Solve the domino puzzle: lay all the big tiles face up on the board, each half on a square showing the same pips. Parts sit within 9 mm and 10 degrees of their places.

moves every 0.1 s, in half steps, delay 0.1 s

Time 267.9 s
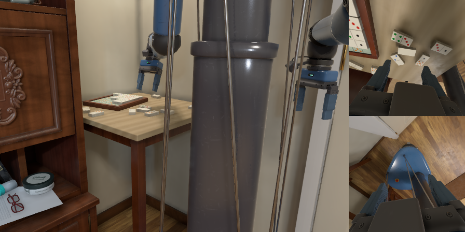C515 R601551443500600500536500407094e580480367 L467555544482591463589499454072e490500487

L498546496467500518500
L498542496473498516500
L498538496479498511500
L497536492486500507500
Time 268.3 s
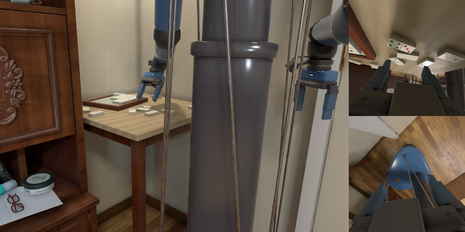C515 R601551443500600500536500407094e580480367 L467565544471576441590500456072e491493503

L495534488494500502495
L495526488
L495518490
L496510494
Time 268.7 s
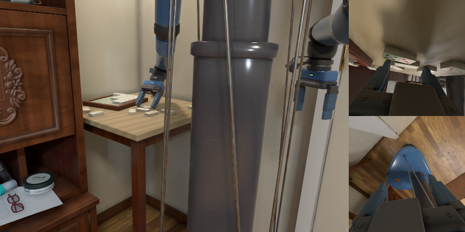C515 R601551443500600500536500407094e580480367 L466572542469570436590500456072e490488512

L498506496500500500486
hold
hold
hold
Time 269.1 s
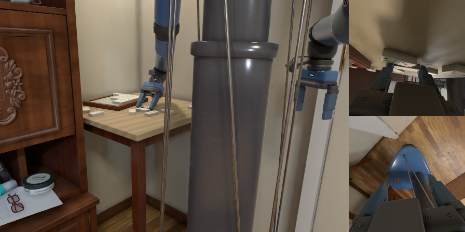C515 R601551443500600500536500407094e580480367 L465573541469570436590500456058e490487512

L500500498500500500492
L500494498
L500486500
L502482502506500498500
L504480504510500495500
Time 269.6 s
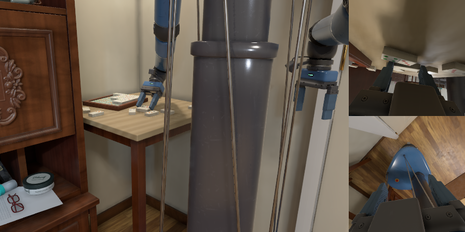C515 R601551443500600500536500407094e580481367 L465572541469571436590500456058e490489510

L508474505517500491500
L513468509525500488500
L517468511531500486500
L517472515535500482500
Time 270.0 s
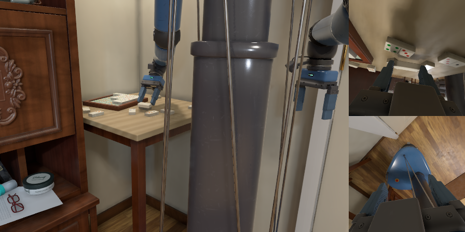C515 R601551443500600500536500407094e580481367 L467567543474581447590500456058e490496498

L517482515537500482500
L519492515539500481500
L519496515539500481500
L517498515537500482500
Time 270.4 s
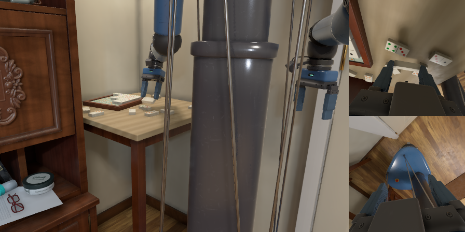C515 R601551443500600500536500407094e580481367 L471562546486595472590500456058e491501483

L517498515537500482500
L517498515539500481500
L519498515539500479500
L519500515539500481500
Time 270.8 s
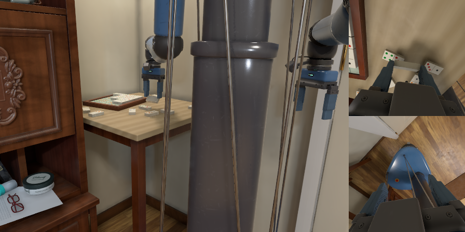C515 R601551443500600500536500407094e580481367 L475562549500600501590500456058e492503471

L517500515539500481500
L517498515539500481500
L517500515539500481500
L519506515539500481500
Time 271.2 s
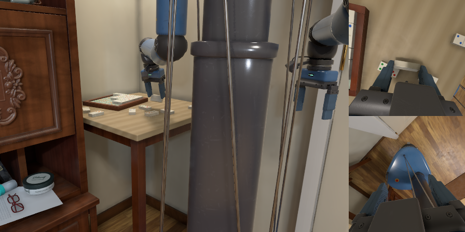C515 R601551443500600500536500407094e580481367 L479562553515594530590500456058e495503459

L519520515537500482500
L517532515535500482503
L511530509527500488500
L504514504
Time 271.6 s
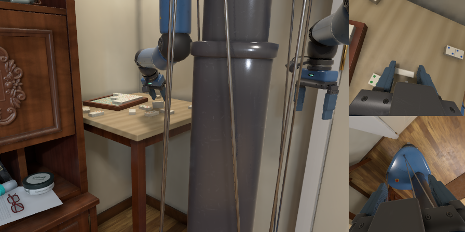C515 R601551443500600500536500407094e580481367 L483566556528579555590499456050e498503452

hold
L500500500500500500519
L500496500496494498500
L500490500490488495500
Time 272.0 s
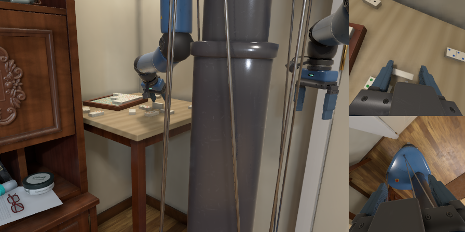C515 R601551443500600500536500407094e580480367 L483567556529575559590501456067e499503451

L500486500479476489500
L498484502469462484500
L498488502463450482500
L500492502459442483500
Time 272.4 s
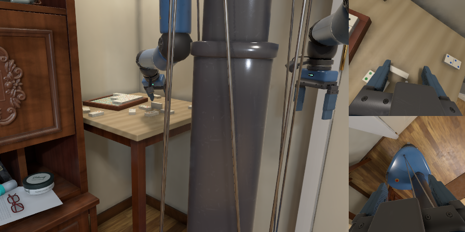C515 R601551443500600500536500407094e580481367 L483565557524582552596488474072e498503452

L500496500459436483500
L498498502461432487500
L500502500461430491500
L500504500464428494500
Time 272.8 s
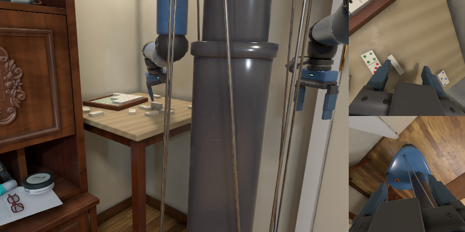C515 R601551443500600500536500407094e580481367 L483564557514593534593476527072e495503459

L500502502466426498500
L500502502468426502500
L500502500470426506500
L500500500475426512500
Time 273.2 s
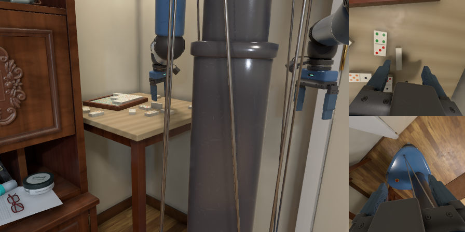C515 R601551443500600500536500407094e580480367 L483564557501599513563489577072e493503470

L498498500477424516500
L498498500477424518500
L500498502479426521500
L500498502484428527500
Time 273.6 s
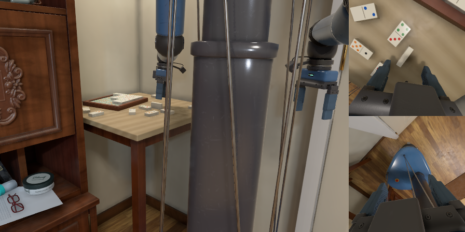C515 R601551443500600500536500407094e580480367 L483564557489599491511510599072e493501483

L500498500486428531500
L500500500488428535500
L498502502491432539500
L500506502491438539500
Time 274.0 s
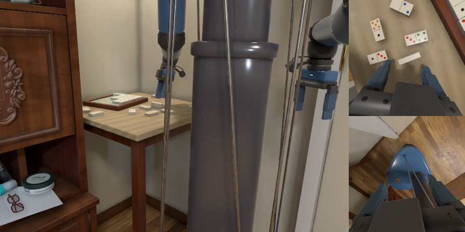C515 R601551443500600500536500407094e580480367 L483564557477593470454517587072e495497496

L500508500494448534500
L500508500498460528500
L498516498499474520500
L496528494499488510495
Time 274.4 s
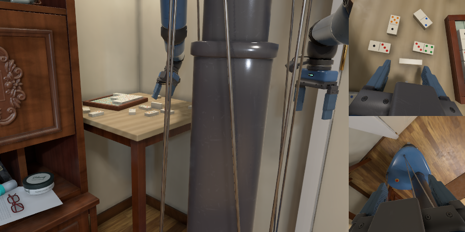C515 R601551443500600500536500407094e580480367 L483566557469583455421503561072e497490509

L495532490
L495524492
L496518494
L497518492500500496485
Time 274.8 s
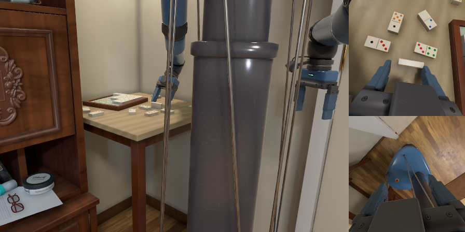C515 R601551443500600500536500407094e580480367 L482571557466581453418499557067e497487513

L497518492
L499518492
L499512492
L499502492
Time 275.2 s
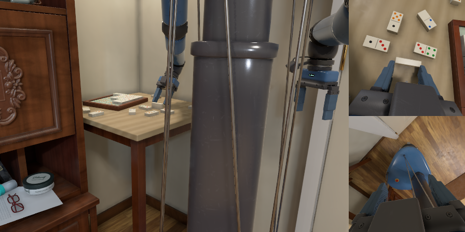C515 R601552443500600500536500407094e580480367 L481571556465581453418498557055e497487513

L500500494501500492500
L500498498507500489500
L502496500515500487500
L504496500523500482500
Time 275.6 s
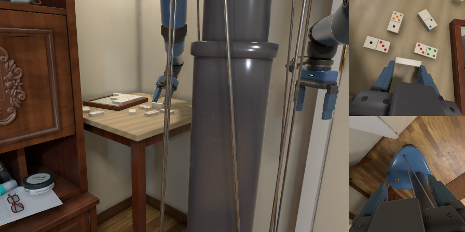C515 R601551443500600500536500407094e580481367 L481571556468583455418499557055e497490509

L502494502529500478500
L502494502532500476500
L504496504534500476500
L504500504534500476500
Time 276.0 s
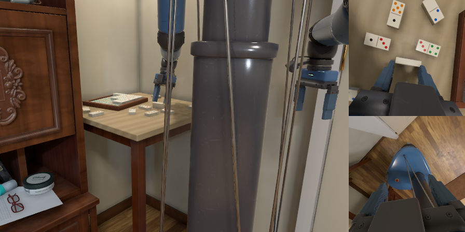C515 R601551443500600500536500407094e580481367 L482569556482595474417500556052e494497494

L504500502527500482500
L502500500
hold
L500500502500502500500
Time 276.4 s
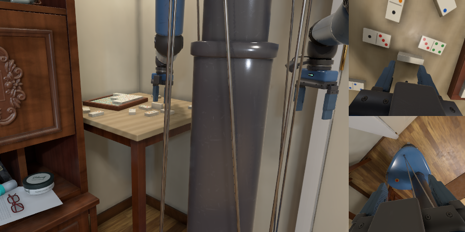C515 R601551443500600500536500407094e580481367 L483569557494600492417500556052e493501483

hold
hold
L500494498496500502519
L498490498490500507500
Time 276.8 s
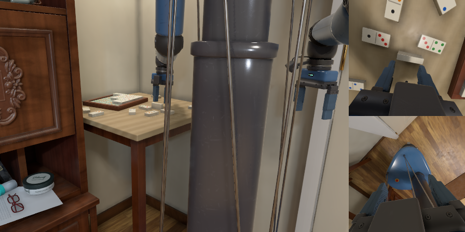C515 R601551443500600500536500407094e580481367 L483569557494600492418500557052e493501483

L498490500485500511500
L496492500479502515500
L496494500473502520500
L496496498469500522500
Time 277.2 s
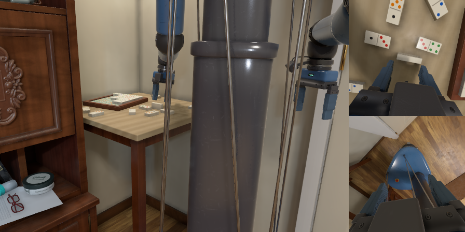C515 R601551443500600500536500407094e580480367 L482567557487597481418500558066e493499489

L494498498469500520500
L496498498473500518500
L498502500479502515500
L498510500485502513500
